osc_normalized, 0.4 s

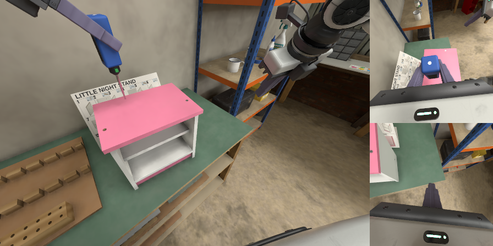R 463 -361 356, 46 -14 -88, 2 -99 17, 0. L 575 58 498, 30 -63 -72, -90 -43 0, 42. Base. Head -15 43. Camera 150 -21 585, 70 -19 -69, -26 -97 0

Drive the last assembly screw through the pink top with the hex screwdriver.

[0.000, 0.000, 0.000, 0.000, 0.000, 0.000, 1.00, 0.000, 0.000, 0.000, 0.000, 0.000, 0.000, 0.51, 0.000, 0.000, 0.364, 0.000, 0.000]
